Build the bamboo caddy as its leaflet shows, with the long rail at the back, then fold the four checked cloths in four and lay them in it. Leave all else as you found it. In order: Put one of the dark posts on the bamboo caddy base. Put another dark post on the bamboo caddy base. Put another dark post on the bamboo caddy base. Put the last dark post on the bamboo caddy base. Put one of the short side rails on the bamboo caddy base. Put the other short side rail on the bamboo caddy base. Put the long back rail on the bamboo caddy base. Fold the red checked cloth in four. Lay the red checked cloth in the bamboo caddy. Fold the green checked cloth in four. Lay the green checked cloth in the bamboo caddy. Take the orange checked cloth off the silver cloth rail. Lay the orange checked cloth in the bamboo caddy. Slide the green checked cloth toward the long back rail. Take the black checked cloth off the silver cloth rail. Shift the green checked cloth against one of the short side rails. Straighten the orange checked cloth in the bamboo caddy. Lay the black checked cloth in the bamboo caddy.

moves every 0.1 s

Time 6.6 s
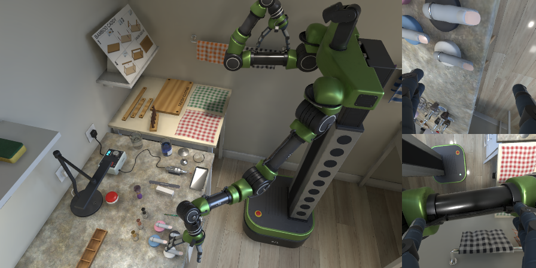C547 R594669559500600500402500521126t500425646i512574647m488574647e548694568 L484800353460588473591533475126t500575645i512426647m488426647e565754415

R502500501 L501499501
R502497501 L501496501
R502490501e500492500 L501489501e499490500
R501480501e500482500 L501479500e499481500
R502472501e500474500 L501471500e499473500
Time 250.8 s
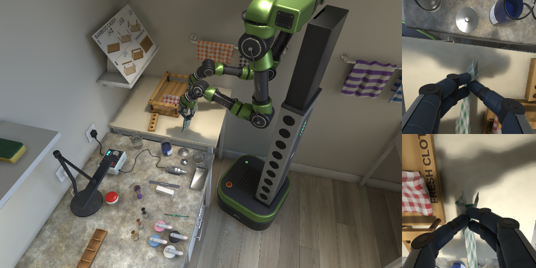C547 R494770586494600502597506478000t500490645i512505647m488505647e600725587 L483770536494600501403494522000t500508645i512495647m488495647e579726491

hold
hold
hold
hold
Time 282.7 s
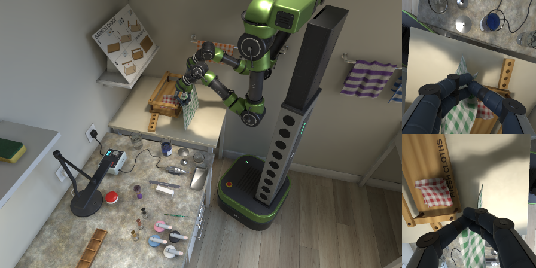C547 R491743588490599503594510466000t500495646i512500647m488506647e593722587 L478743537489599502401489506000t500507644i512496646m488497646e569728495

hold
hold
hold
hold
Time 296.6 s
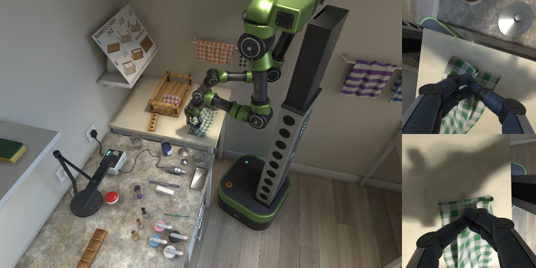C547 R516789584518598495592482467000t500495646i512500647m488506647e608726588 L497787534518598495402518506000t500507644i512496646m488497646e577726490

R516482494501500505500 L522479493502500505500
R517483494501500505500 L522480492502500506500
R518484494501500505500 L523482492501500506500
R519486494502500505500 L525486492501500505500
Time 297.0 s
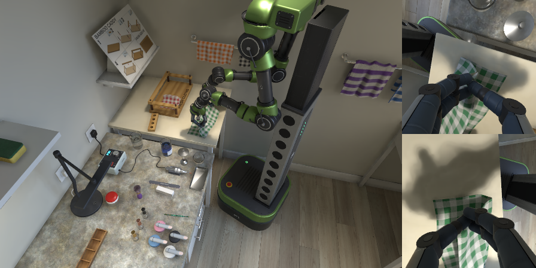C547 R520785582513599496593487466000t500495646i512500647m488506647e615728588 L503782532512599497401513506000t500507644i512496646m488497646e585723484

R520489494502500505500 L526490492501500505500
R520492494501500505500 L526494492501500504500
R519494494501500504500 L524497493501500504500
R516496495501500503500 L520499494501500503500
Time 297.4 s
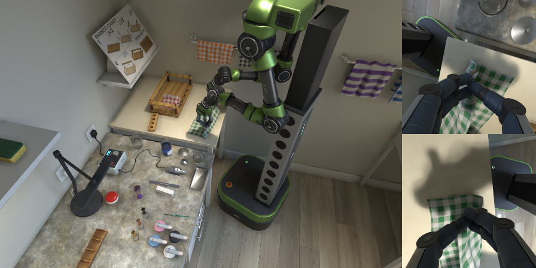C547 R526782580507600498594493466000t500495646i512500647m488506647e623728589 L511779529507600498400507507000t500507644i512496646m488497646e591719476

R513497497501500502500 L516500495
L511500497
R504499499500500501500
hold
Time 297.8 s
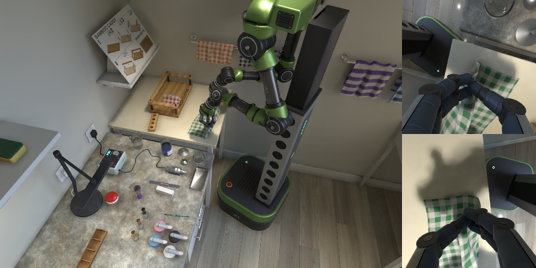C547 R529781580506600498594494466000t500495646i512500647m488506647e627728590 L514779528506600498400506507000t500507644i512496646m488497646e593717471

R501500500
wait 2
R498501501 L496500501
R495502502499500499500 L492500503500500499500
R490504504499500497500 L485501505500500498500
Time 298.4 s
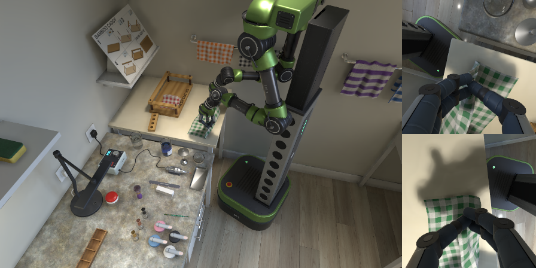C547 R528782580506600498594494466000t500495646i512500647m488506647e627728589 L513780529506600498400507507000t500507644i512496646m488497646e593717472

R486505505499500496500 L481502506499500497500
R484507506499500496500 L477503507499500497500
R483508507499500496500 L476504507499500496500
R484509506499500496500 L477506508499500496500
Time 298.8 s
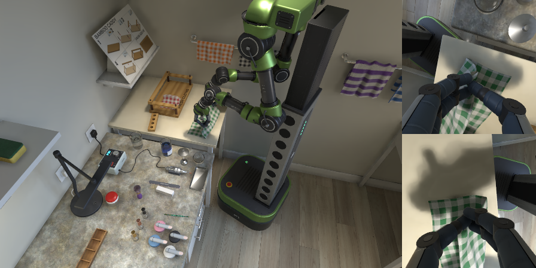C547 R524783582510599497594490466000t500495646i512500647m488506647e620728589 L507781531510599497401510506000t500507644i512496646m488497646e588721479

R485510506499500496500 L479509507499500496500
R486511505499500496500 L480511507499500496500
R487512505499500496500 L481513507499500497500
R487512505499500496500 L481515507499500497500
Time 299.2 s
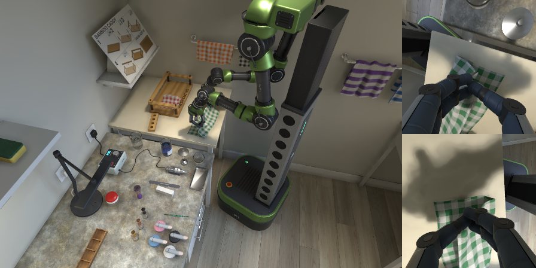C547 R518787584515599496593484466000t500495646i512500647m488506647e613727588 L500784533515599496401515506000t500507644i512496646m488497646e582724486

R487513505499500496500 L482516506499500496500
R487513505499500497500 L483517506499500496500
R489514504499500496500 L484517505499500496500
R489515504499500496500 L485519505499500496500
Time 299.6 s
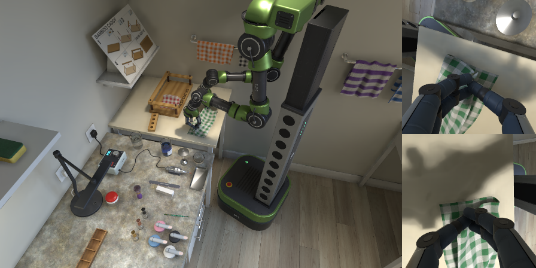C547 R515792585519598495592480467000t500495646i512500647m488506647e607726588 L494790535519598495402519506000t500507644i512496646m488497646e575726491

R490516503499500496500 L487519504499500496500
R491515503499500497500 L488519504499500497500
R493513502499500497500 L490517503499500497500
R495511502 L493515502
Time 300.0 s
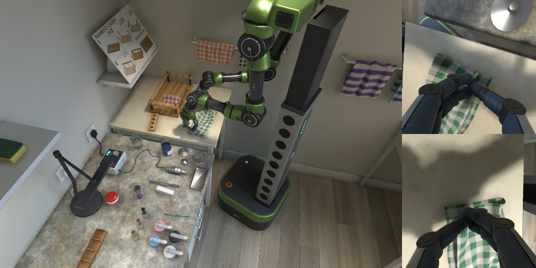C547 R512797586524597493591476467000t500495646i512500647m488506647e601725588 L490796536523597494403523506000t500507644i512496646m488497646e570727495

R497509502500500498500 L495511502500500498500
L498507501
hold
hold
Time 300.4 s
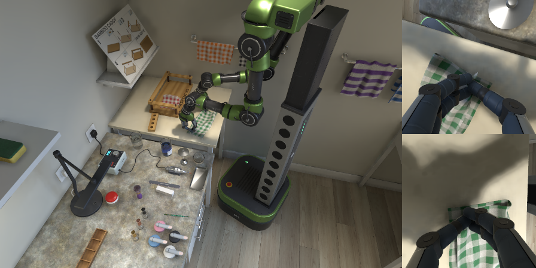C547 R511799586525597493591474467000t500495646i512500647m488506647e598724588 L489798537524597494403525506000t500507644i512496646m488497646e567728497

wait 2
R500499499t500512493i500492495m500490495 L502500500499500500500t500492496i500507496m500507496
Rt500506496i500497497m500494497 L503500500t500497498i500501498m500501498
R500498499500500501500t500493499i500511499m500506499 L504499499t500506501i500492500m500491500
R501498500500500502500t500497500i500507500m500502500 L504498499500500501500i500493501m500492501
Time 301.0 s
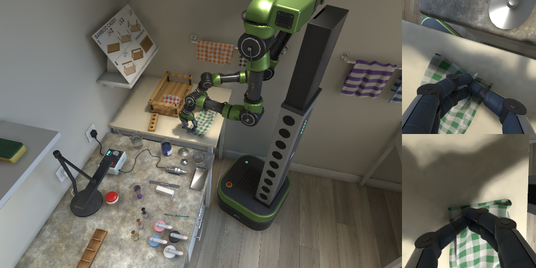C547 R511798586525597493591475467000t500494645i512503646m488506646e598724588 L490798537525597493403525506000t500508644i512494645m488495645e567728497

R501497500500500503500t500488501i500514501m500511501 L504497499501500502500t500513502i500486501m500486501
R501496500500500503500t500494501i500506501m500506501 L504496499501500503500t500506501i500493501m500493501
R501494500501500503500t500488500i500512500m500512500 L503494499501500504500t500508500i500491500m500491500
R500491500501500503500t500497500i500504500m500503500 L502491499t500504500i500496500m500496500
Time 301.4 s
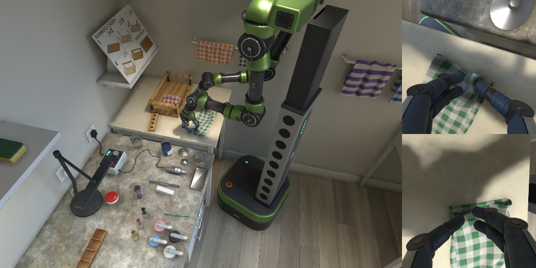C547 R510797586522597494592477467014t500483646i512514647m488515647e600724588 L490798536522597494403522506018t500518645i512483647m488483647e569727495

R500486500501500504500t500492500i500509500m500508500 L501486499501500504500t500506500i500494500m500494500
R500482501501500505500t500497500i500504500m500504500 L499481499501500505500
R500475501502500507500t500494500i500507500m500507500 L497474498502500507500t500505500i500495500m500495500
R501470500502500508500t500497500i500504500m500503500 L495468497502500508500i500496500m500496500
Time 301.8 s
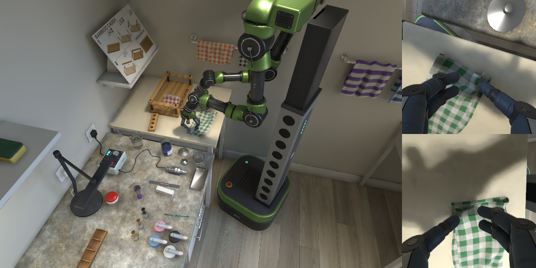C547 R510793586517598495593482467028t500477646i512522646m488522647e603725588 L490793536517598495402517506030t500524645i512477647m488478647e572727494

R501466500502500508500t500496500i500504500m500504500 L492461496502500508500t500503500i500497500m500496500
R501467500502500507500 L490459495502500507500m500498500
R502476500 L492468495501500505500
R501486500i500501500
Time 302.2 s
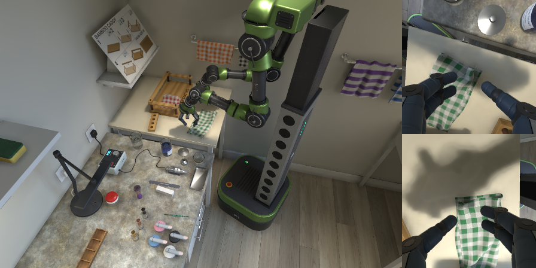C547 R510784587510599497594490466035t500473646i512525647m488525647e607726588 L487782535510599497401510506036t500527645i512474647m488474647e574727493

R501494500500500501500
hold
L501498500
hold
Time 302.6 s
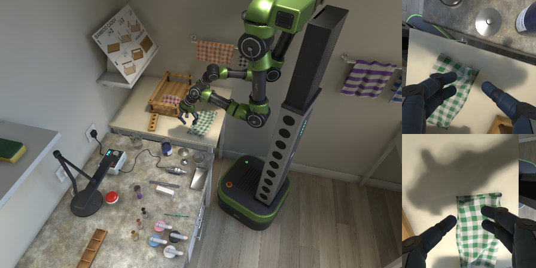C547 R510782587508600497594491466036t500473646i512526647m488526647e608726588 L486779534509600497401509506036t500527645i512474647m488474647e574727493

L501498500
R501500498500504501500 L497497497500498501500
R500500495501508501500t500499500i500501500m500501500 L491494493500497502500
R500500492501514501500 L485489488501494503500
